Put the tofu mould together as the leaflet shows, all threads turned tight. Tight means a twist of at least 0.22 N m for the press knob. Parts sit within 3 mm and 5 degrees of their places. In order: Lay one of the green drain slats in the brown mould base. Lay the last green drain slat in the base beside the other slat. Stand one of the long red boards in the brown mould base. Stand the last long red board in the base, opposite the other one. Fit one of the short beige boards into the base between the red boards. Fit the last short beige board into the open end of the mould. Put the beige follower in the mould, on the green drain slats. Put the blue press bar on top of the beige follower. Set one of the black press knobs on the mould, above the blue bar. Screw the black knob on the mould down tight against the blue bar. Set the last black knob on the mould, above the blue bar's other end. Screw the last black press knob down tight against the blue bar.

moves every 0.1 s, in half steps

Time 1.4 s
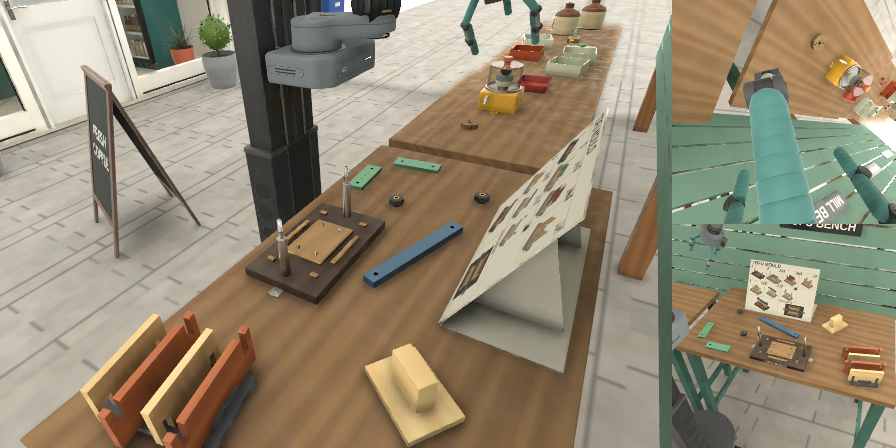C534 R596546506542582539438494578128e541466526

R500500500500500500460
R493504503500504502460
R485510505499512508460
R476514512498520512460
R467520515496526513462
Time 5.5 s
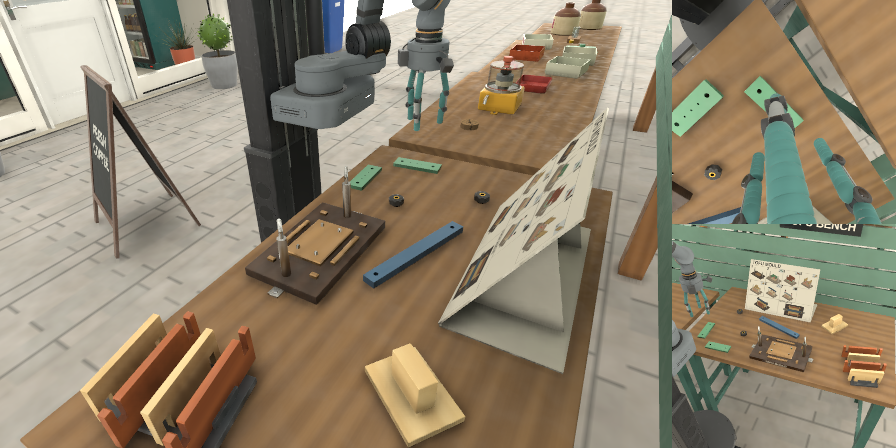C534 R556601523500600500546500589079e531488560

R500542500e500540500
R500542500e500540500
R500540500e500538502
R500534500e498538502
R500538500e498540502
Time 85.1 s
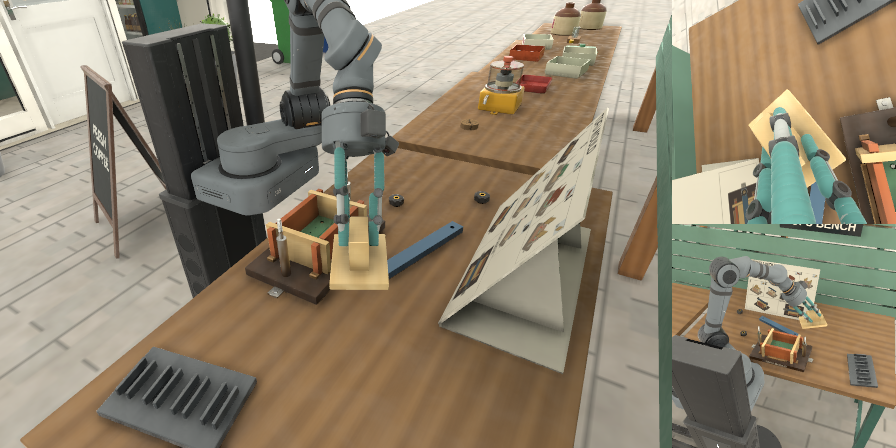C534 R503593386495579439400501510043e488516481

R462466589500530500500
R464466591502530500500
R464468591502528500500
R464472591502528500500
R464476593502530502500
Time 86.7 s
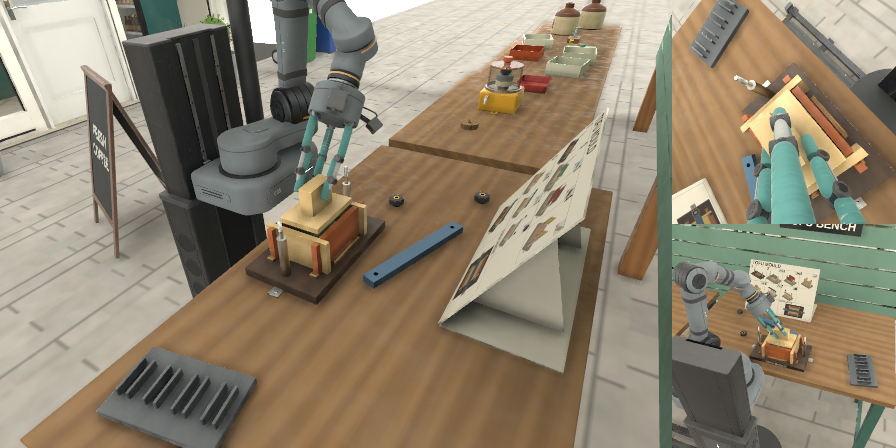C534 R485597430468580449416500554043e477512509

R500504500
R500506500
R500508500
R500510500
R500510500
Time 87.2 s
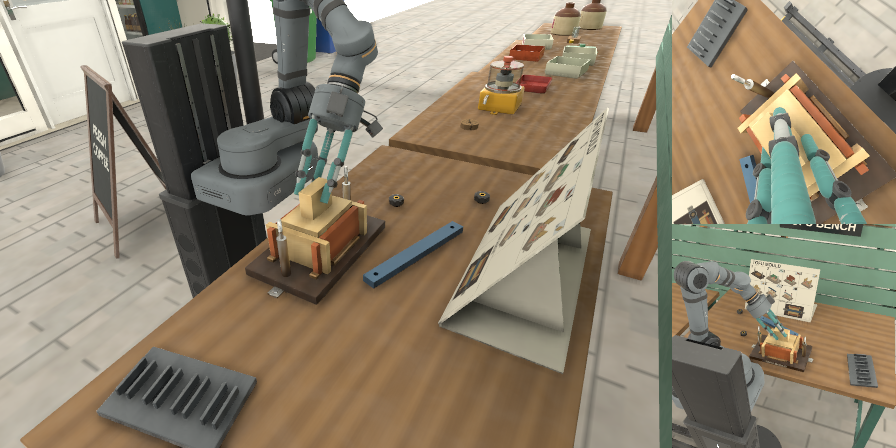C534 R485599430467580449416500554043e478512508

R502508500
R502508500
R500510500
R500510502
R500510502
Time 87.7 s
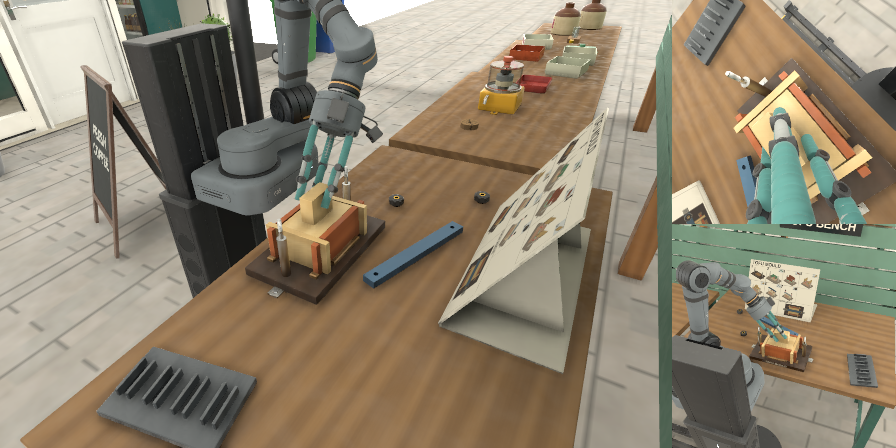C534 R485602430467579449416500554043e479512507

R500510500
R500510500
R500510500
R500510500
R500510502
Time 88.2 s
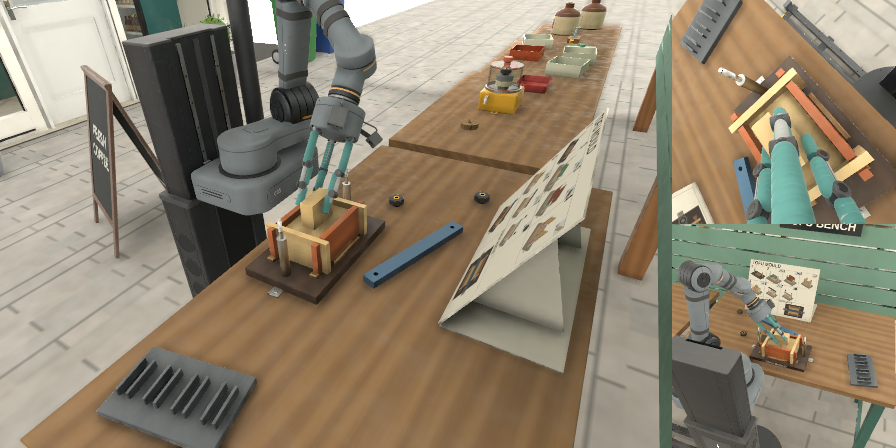C534 R485605430467579449416500554043e480512505

R500508502
R500508500
R500510500
R500510500
R500510500
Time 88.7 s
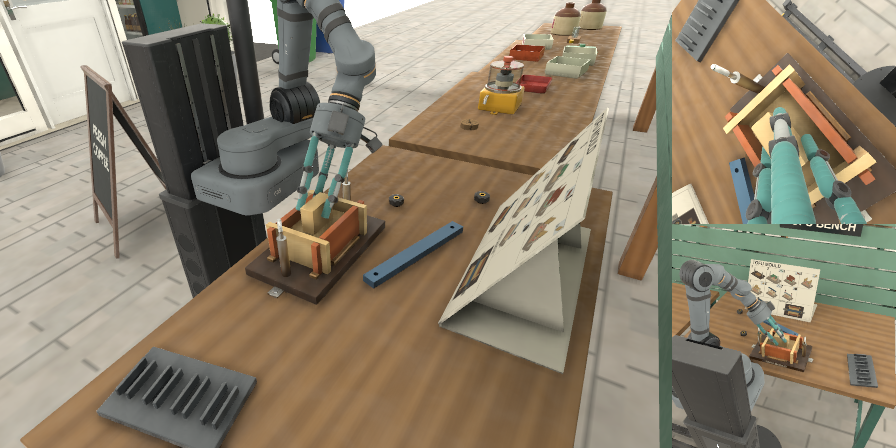C534 R485608430467579449416500554043e481513504

R500510500
R500510500
R500508500
R502508502
R502510502
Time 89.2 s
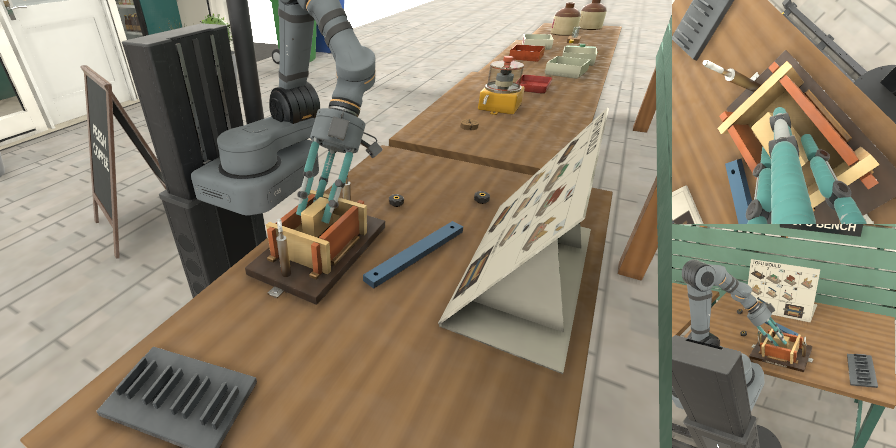C534 R485611430467579449416500554043e482513502

R500508500
hold
R500502500
hold
hold
R500504500500500500518
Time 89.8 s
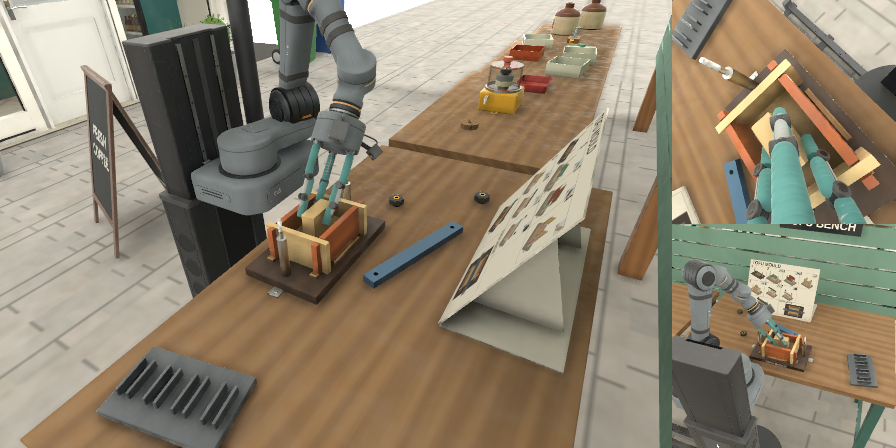C534 R486611430467579448416500554044e483513502

hold
hold
hold
hold
hold
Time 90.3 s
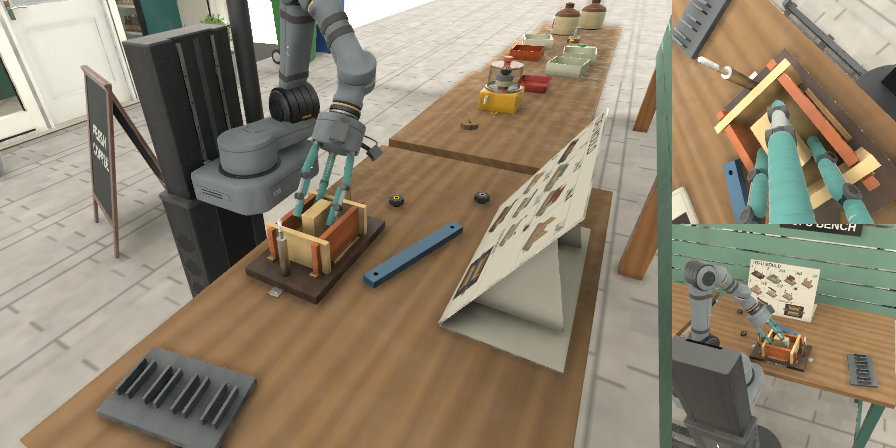C534 R486612430467579448416500554061e483514501

R500490500
R500464500
R500436498
R502416498
R513416496502504498500
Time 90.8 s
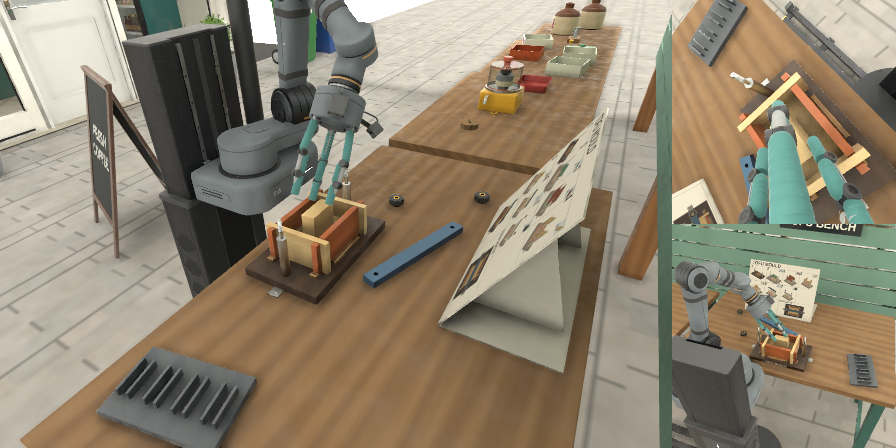C534 R486597430468580449416501554061e478512508

R538434492512508492500
R565464489519512485500
R582502486524514480500
R586532486524516478500
R588542487524516478500
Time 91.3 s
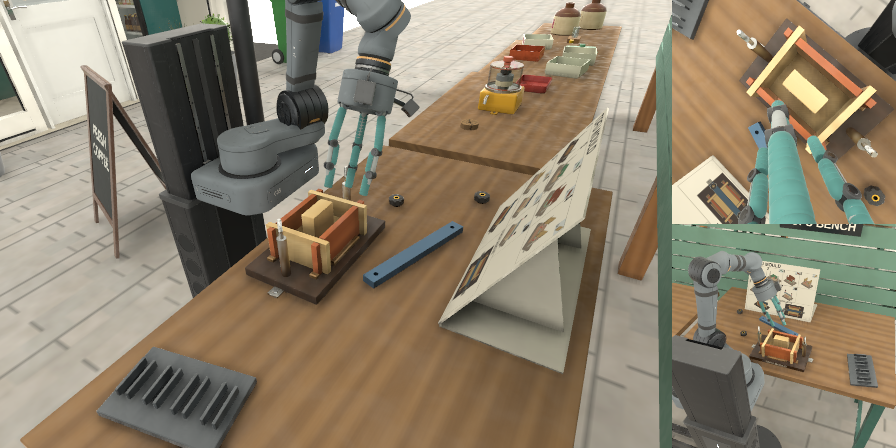C534 R505594427477592469424502564061e486513497

R589544489524516478500e553522428
R589546489524516476500
R587546489524516476500
R588548487524516476500
R579554487522514477500
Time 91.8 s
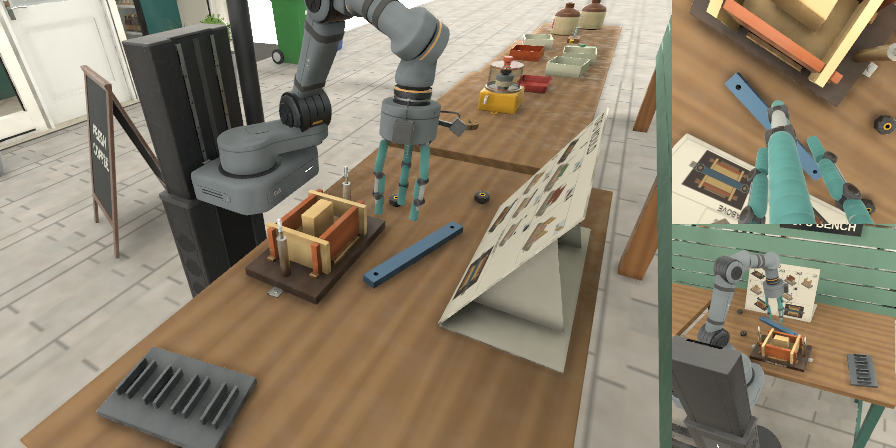C534 R529607424493600494435500576061e499519477

R558562492517510483500
R536566494510508490500
R517560497503504494500
R504544499
R500520502
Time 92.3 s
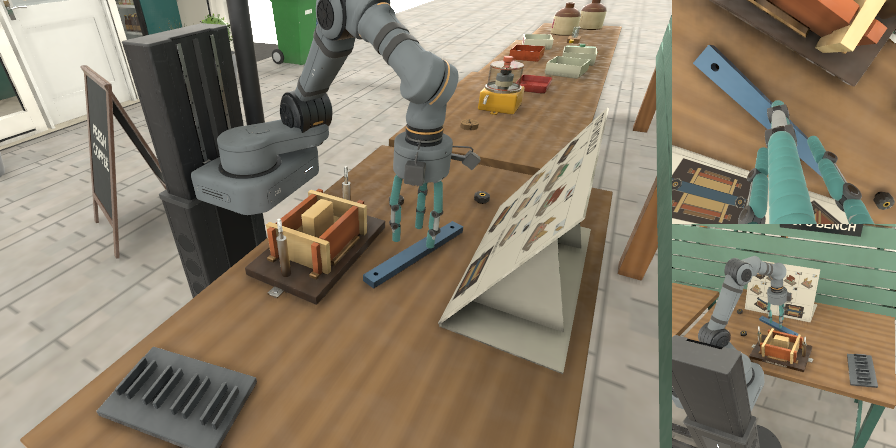C534 R536621423499600500438499578061e505525467

R500504502500500498500
R500500500
hold
R500508500
R500526500
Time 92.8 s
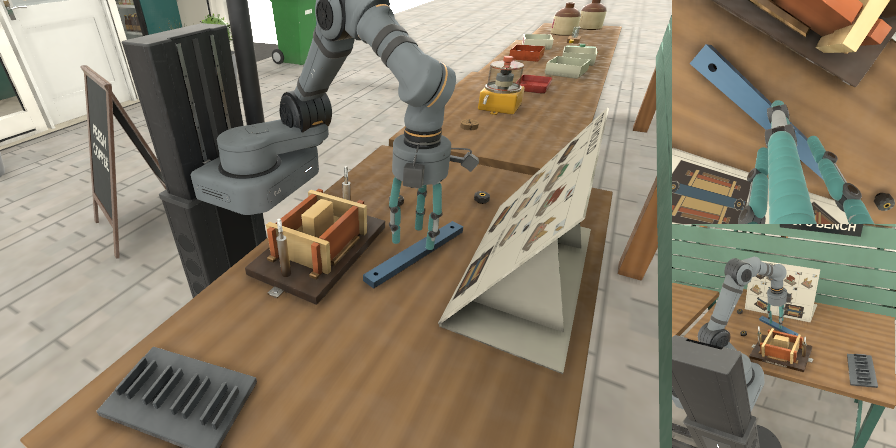C534 R536622423500600500438500578061e505526467

R498540500
R498540498498500500500
R500530500
hold
hold
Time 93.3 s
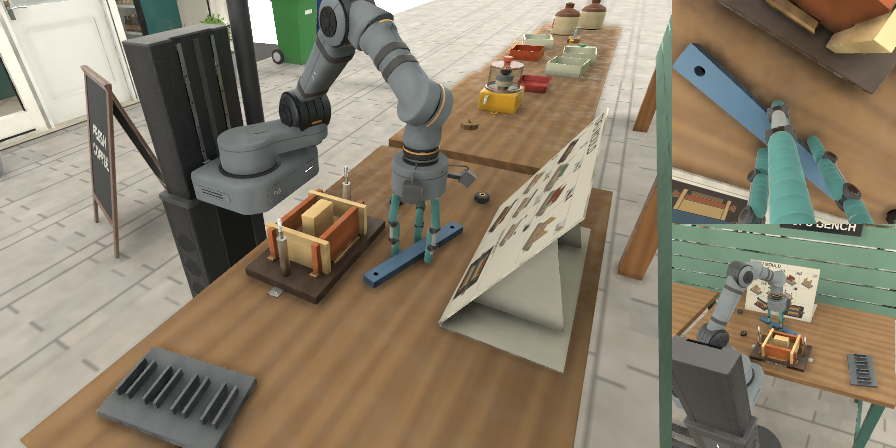C534 R536630423500600500438500578061e506528466

R500500500
hold
R500500500500500500472
hold
hold
hold
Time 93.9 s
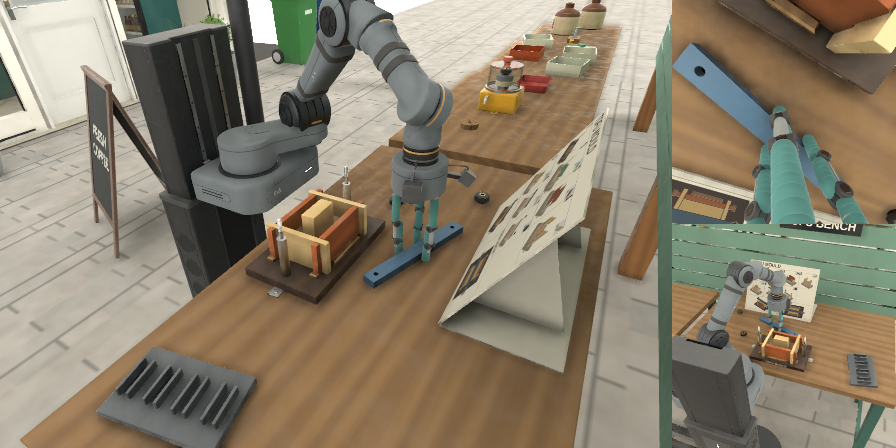C534 R536630423500600500438500578045e506528466

hold
hold
hold
hold
R500490500
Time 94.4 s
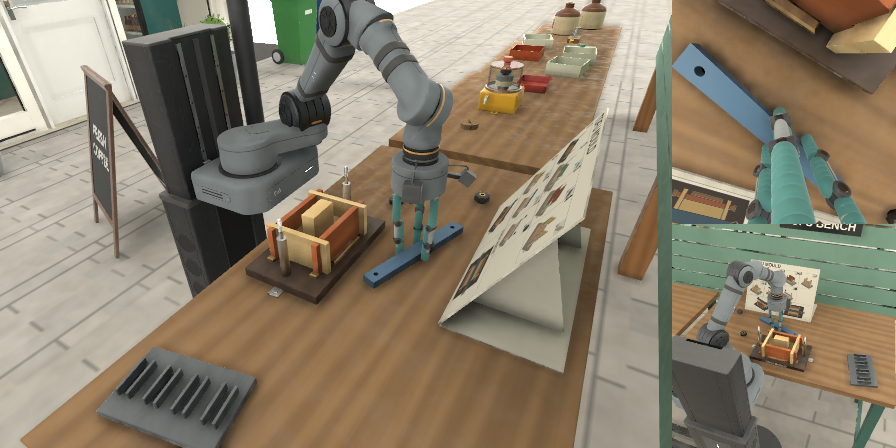C534 R536629423500600500438500578043e506528466

R500464500
R496438499
R487418502500498500500
R469416505500494500500
R440426508502488502500
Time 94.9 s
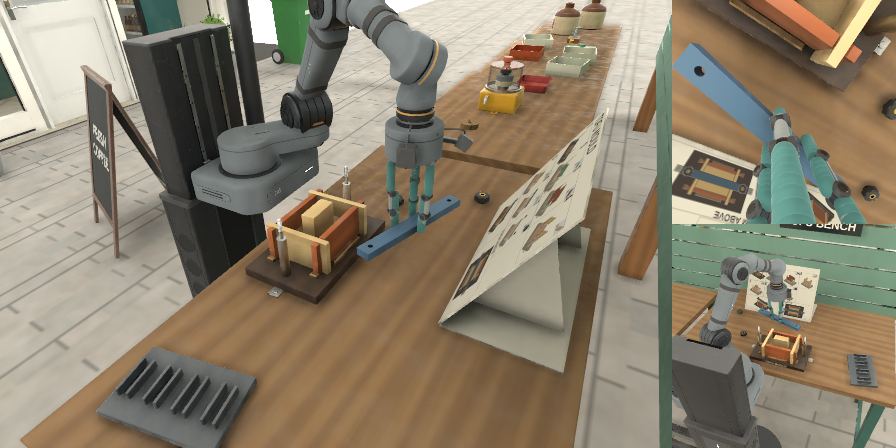C534 R531611423501600499435501576043e501522471

R417438510502484502500
R410444513502484500500
R409446513502484502500
R409448513502482502500
R409448513502482502500
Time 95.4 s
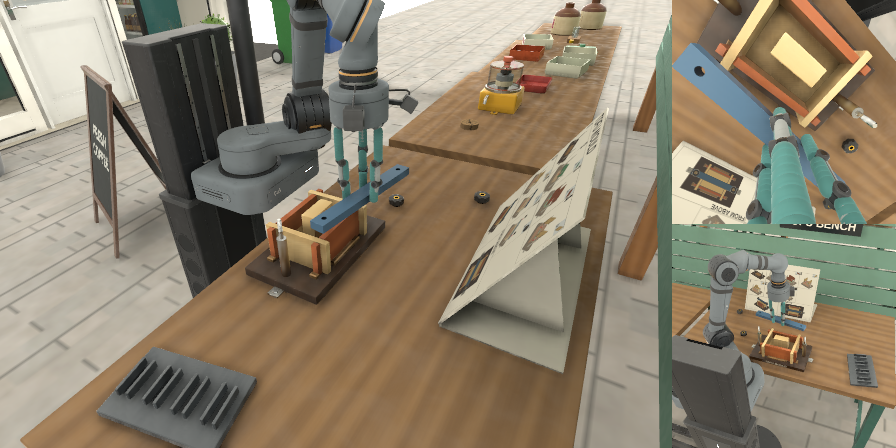C534 R507595427502600499424502565043e488514482

R409446513504484503500
R410452513504484503500
R417470512502486502500
R435494509502488502500
R465522504
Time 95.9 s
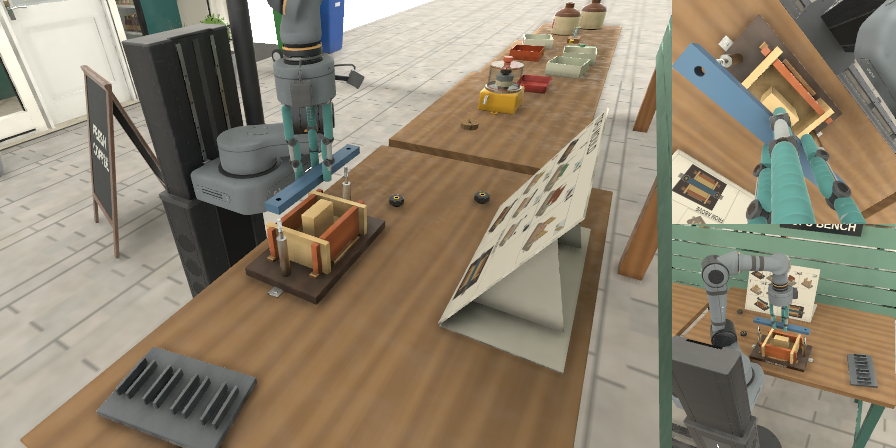C534 R487588430502600500416502554043e484512489

R487534502
R500522502
hold
hold
hold
hold
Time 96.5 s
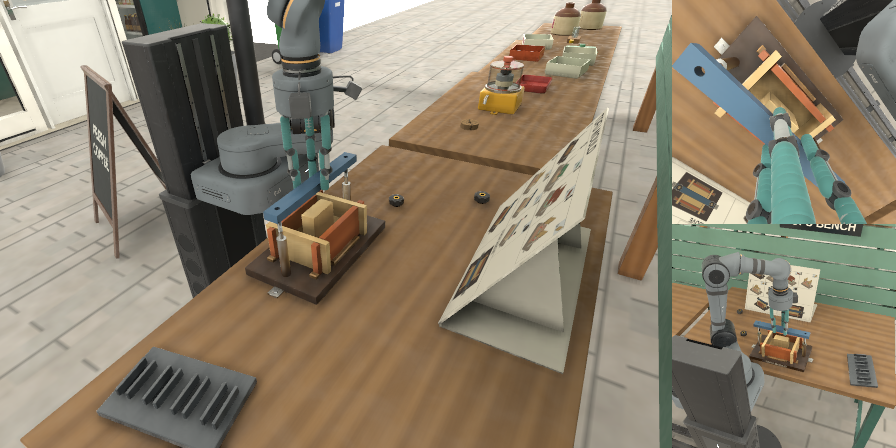C534 R486592430501600500416501554043e484512488

R498504498
R498508498498498500500
R500508500
R502508502
R500510500
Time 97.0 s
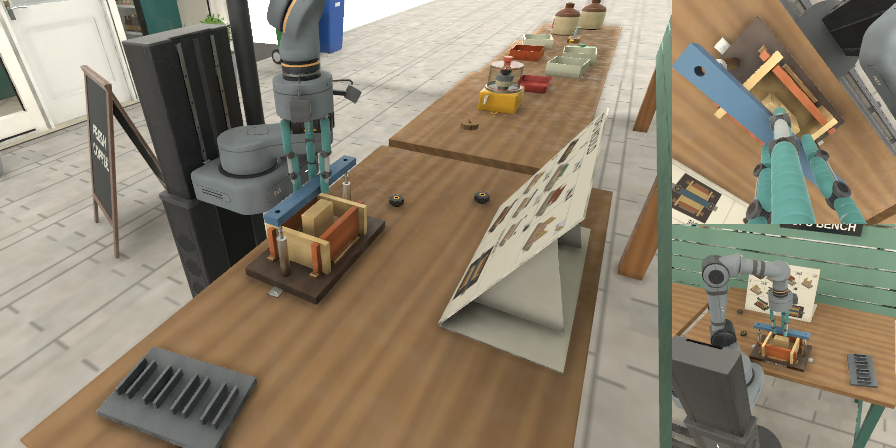C534 R486594430501600499416501553043e483512488

R500510500
R500510500
R500510500
R500508500
R500508500
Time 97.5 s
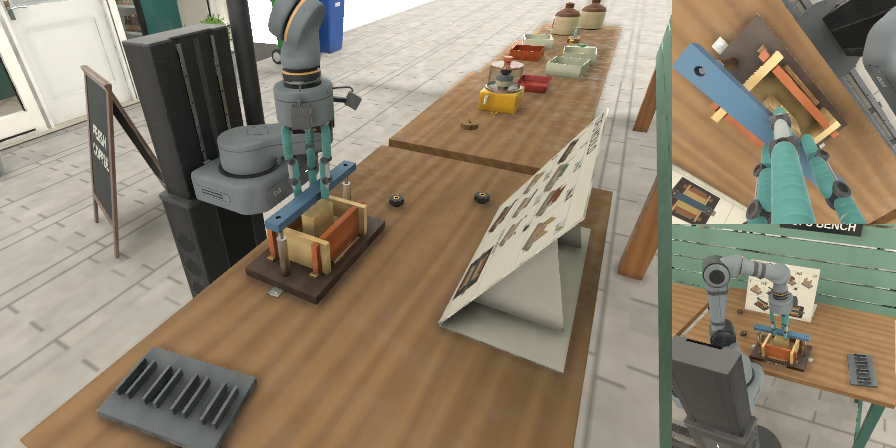C534 R486596430501600500415501553043e483512488

R500510500
R500510500
R500508500e492504499
R500508500
R500510502
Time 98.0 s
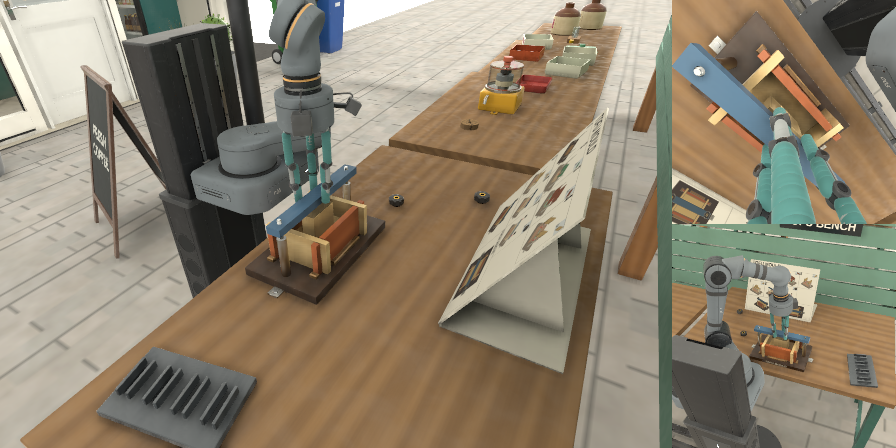C534 R486599430501600500415501553043e482512487

R502510500
R500510498
R500510500
R500510500
R500508500
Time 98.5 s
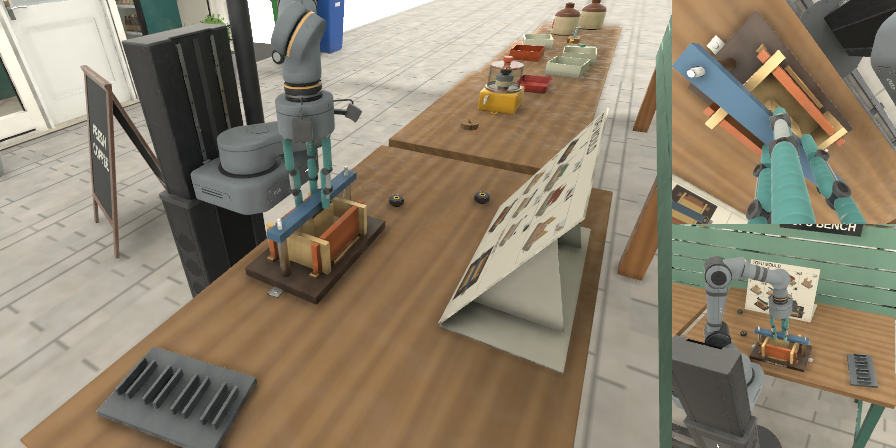C534 R486602430501600499415501553043e482513487

R500508500
R500508500
hold
hold
R500500500
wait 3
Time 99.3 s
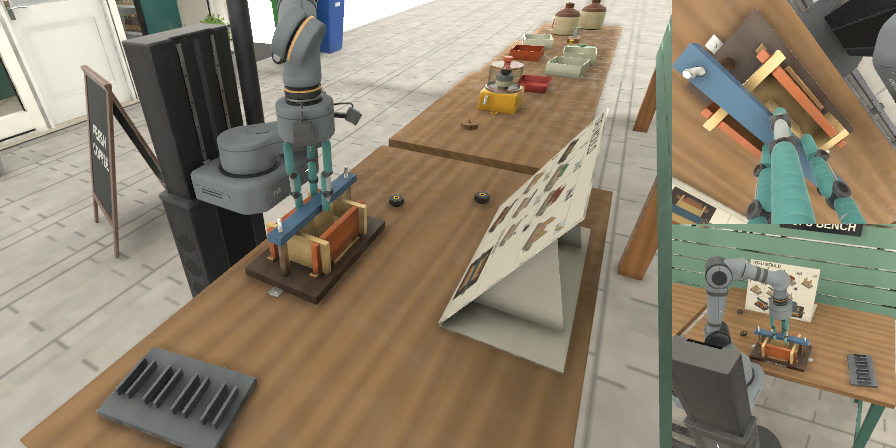C534 R486603430501600500415501553043e482513486

R500500500500500500510
hold
hold
hold
R500494500
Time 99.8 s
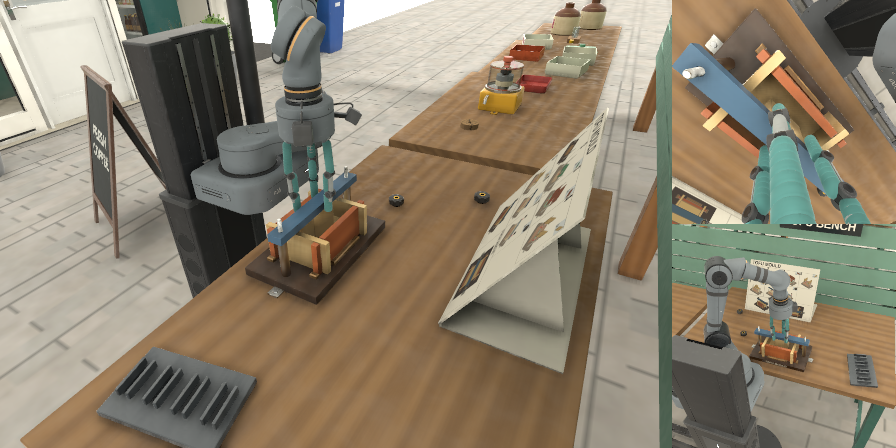C534 R486603430501600500415501553053e482513486

R502472502
R509452508500498500500
R530448526500492500500
R549456543500486500500
R565468558500482500500
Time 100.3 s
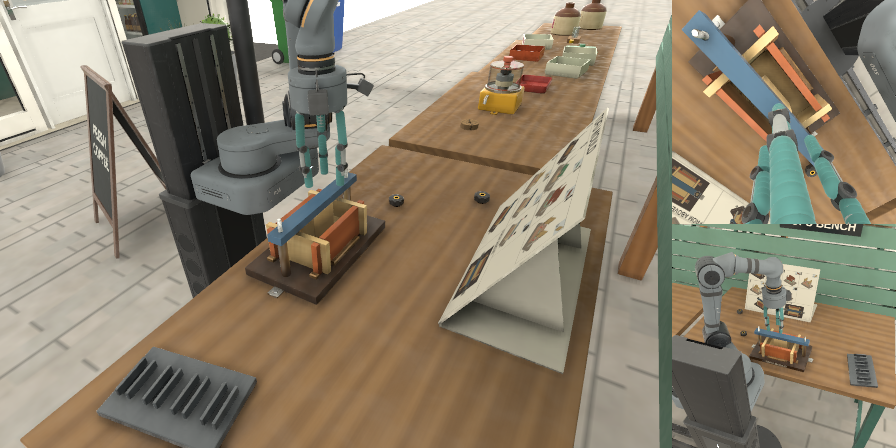C534 R494592437501600499412501547053e483512493

R572480563502480500500
R574494566502478500500
R574510566502480500500
R572528563500482500500
R569542561500482498500
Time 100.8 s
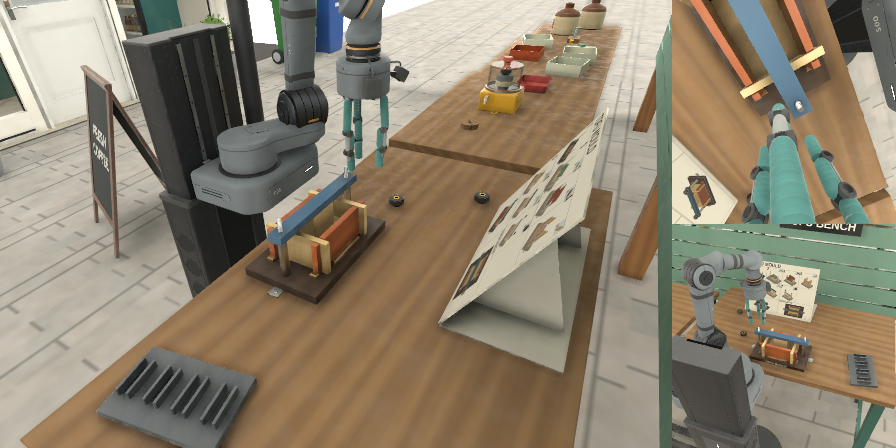C534 R514594454499600499404500530053e481512502

R565550558502482498500
R563554556502482498500
R564558554500482498500
R558560553500484498500
R546562540500488498500
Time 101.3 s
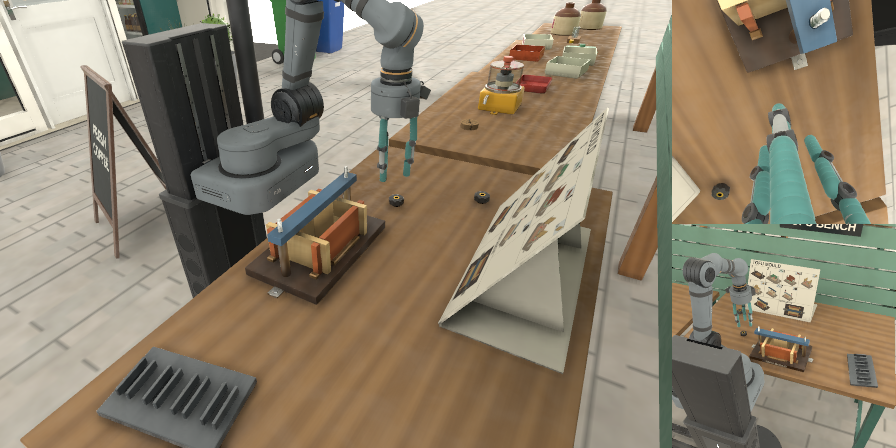C534 R530610469498600500401498514053e487513502

R530564526501492496500
R514556511501496496500
R504542503
R500522498
R500508498
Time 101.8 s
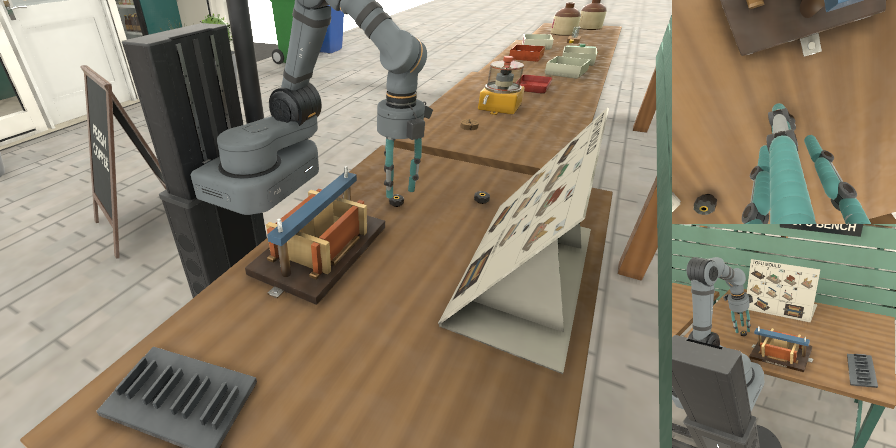C534 R533621471500600500401500511053e493515500

hold
hold
R498518500
R498538500
R500542500e513518494
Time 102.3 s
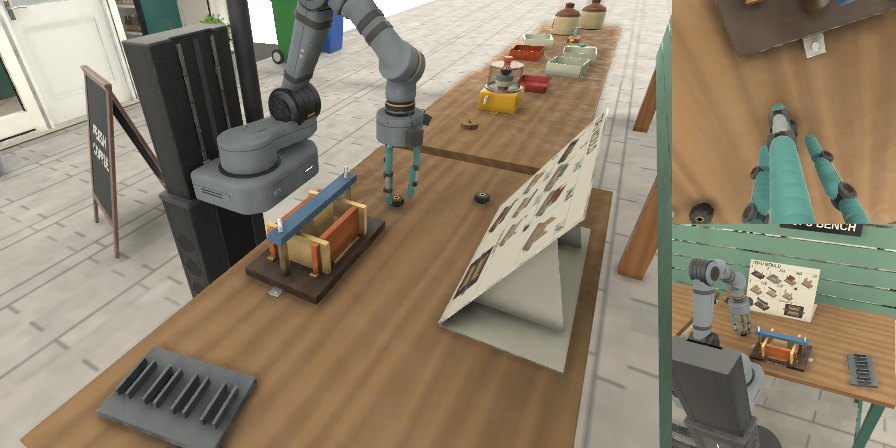C534 R533626471500600500401500511053e495516498

R500532500e509512495
R498518500e505504497
hold
hold
hold
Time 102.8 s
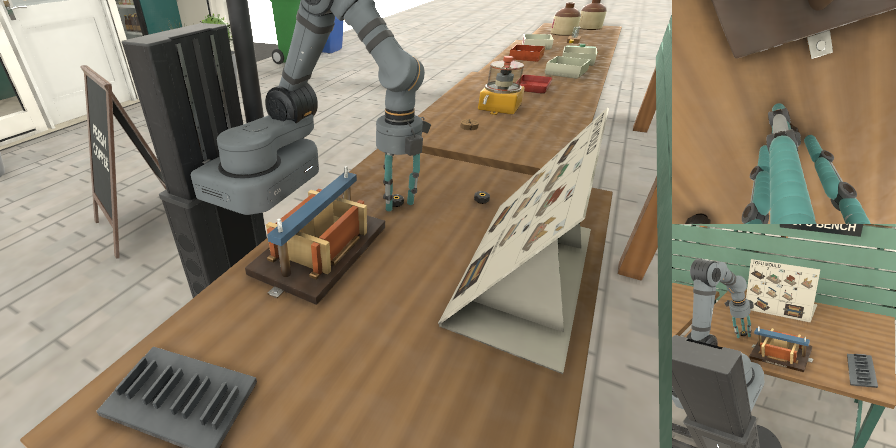C534 R533629471500600500401500511053e496518498

R500500502500500500470
hold
R500500500
hold
hold
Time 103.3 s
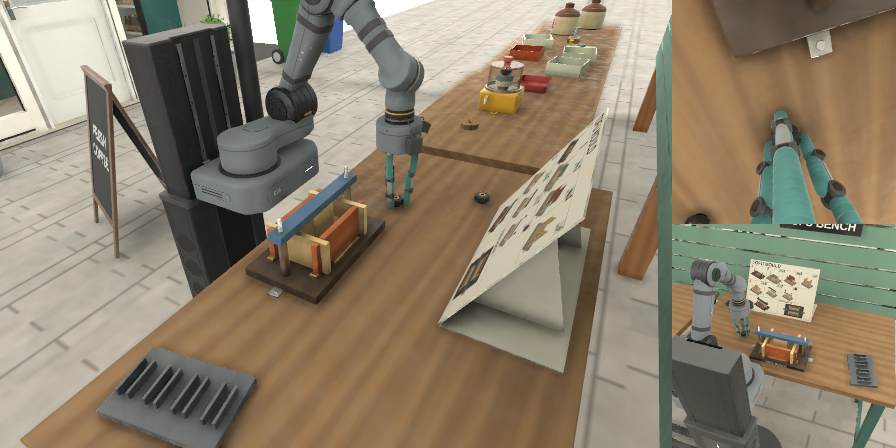C534 R533629471500600500401500511034e496518498

hold
hold
hold
R500496500
R500474500
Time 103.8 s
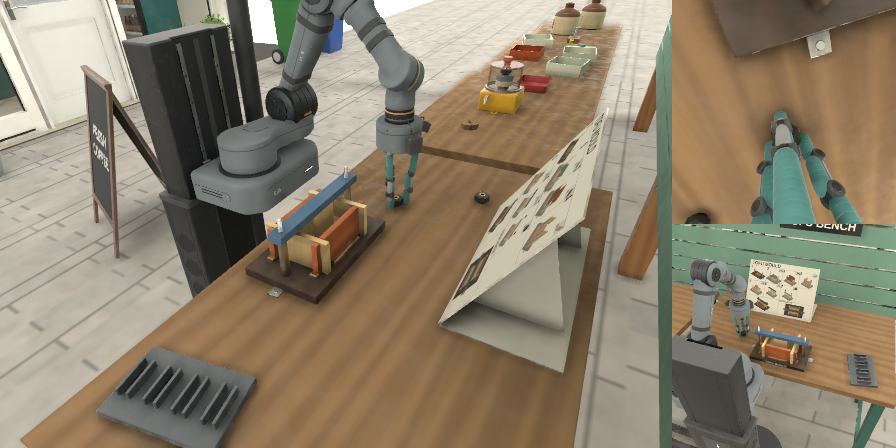C534 R533628471500600500401500511033e496518498

R498446498
R493424495
R484414489
R463416477500498502500
R445424466502496502500
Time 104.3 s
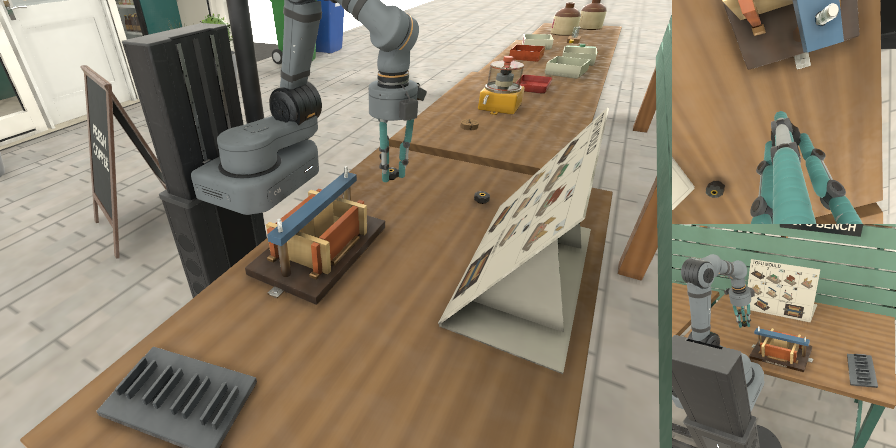C534 R527607468501600499400501510033e486513503

R434430460502496502500
R432432458502496502500
R430434457500496502500
R430438457500496502500
R433452462501496504500
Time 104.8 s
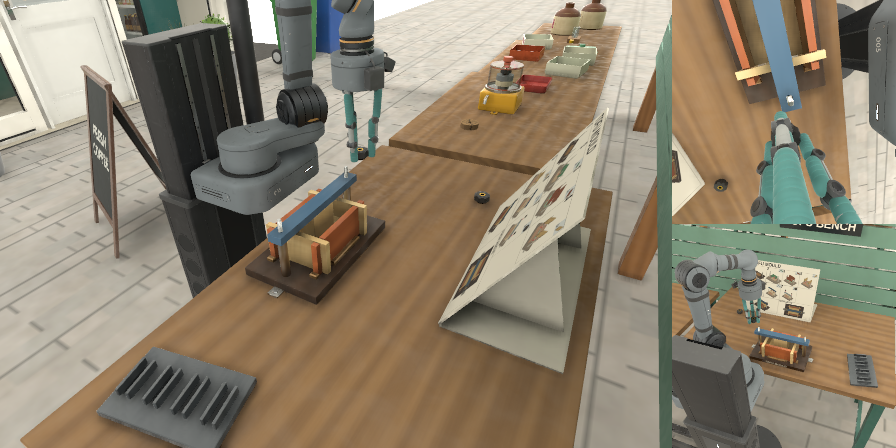C534 R509589457502600500400502506033e478511507

R443474466501496504500
R465506478
R487530492
R498526500
hold
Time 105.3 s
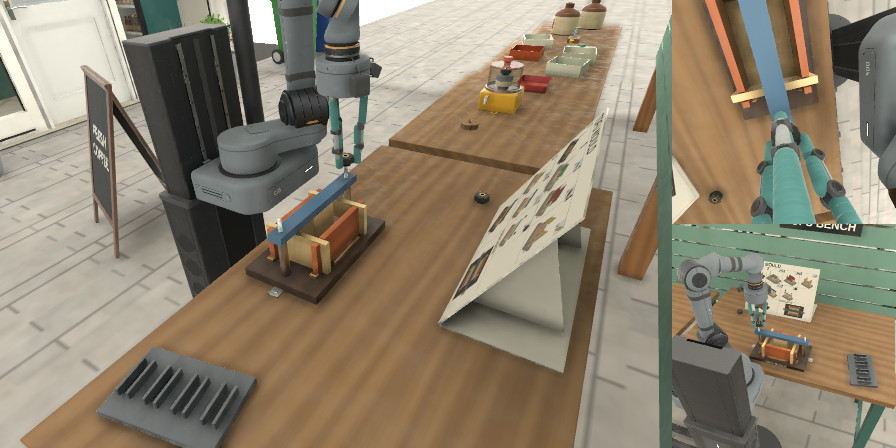C534 R503592453500600500400500505033e479511506

hold
hold
hold
R500504500
R500506500
R500508500
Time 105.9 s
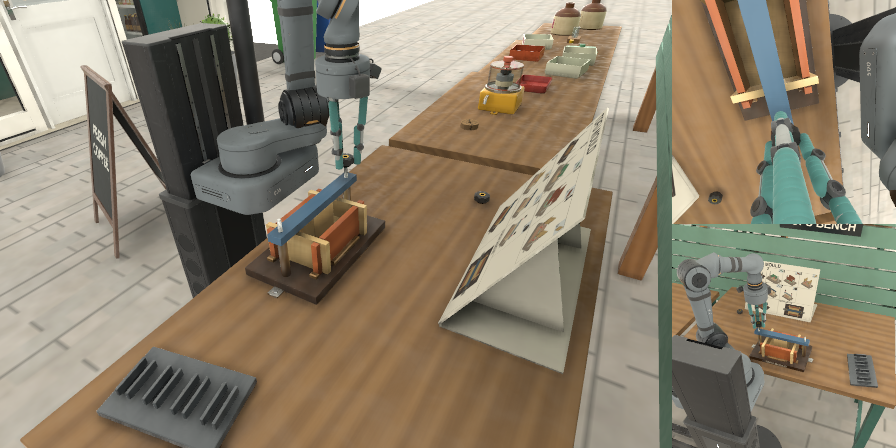C534 R503593453500600500400500505033e479511506

R500510500
R500510500
R500510500498500498500
R500510500
R500510500
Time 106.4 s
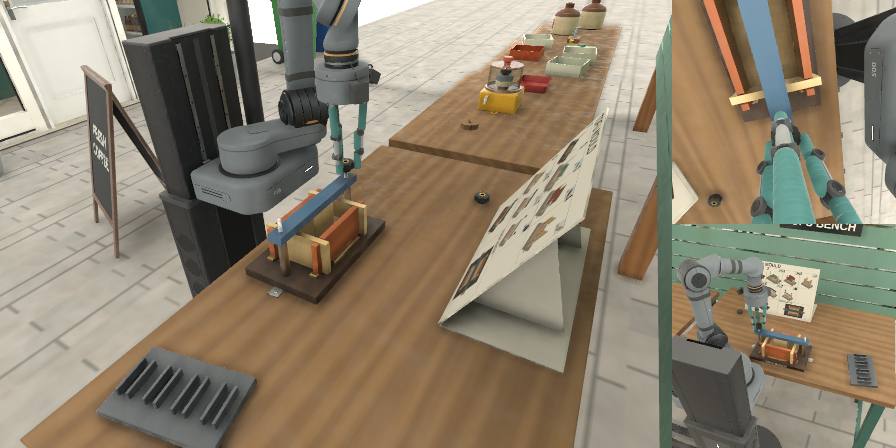C534 R503595453501600500400501505033e479511506

R500510500
R500510500
R500510500
R500510500
R500506500
